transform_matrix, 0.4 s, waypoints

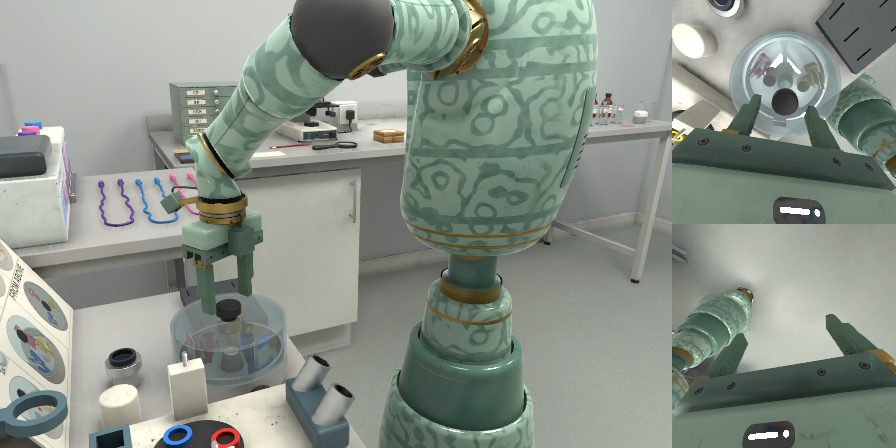R 185 -570 290, 0 0 -100, 0 -100 0, 110. L 282 456 133, 1 1 -100, -19 -98 -1, 62. Base. Camera -139 1014 483, 38 -86 -33, -91 -41 1
right matrix: 1.000 0.000 -0.001 0.185 0.000 -1.000 0.000 -0.570 -0.001 0.000 -1.000 0.290; gripper: 0.110
left matrix: 0.982 -0.187 0.005 0.282 -0.187 -0.982 0.006 0.456 0.004 -0.007 -1.000 0.133; gripper: 0.062
base: 0.000 0.000 0.000

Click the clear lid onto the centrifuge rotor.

right matrix: 1.000 0.000 0.000 0.185 0.000 -1.000 0.000 -0.570 0.000 0.000 -1.000 0.290
left matrix: 0.982 -0.187 0.004 0.264 -0.187 -0.982 0.004 0.436 0.003 -0.005 -1.000 0.182
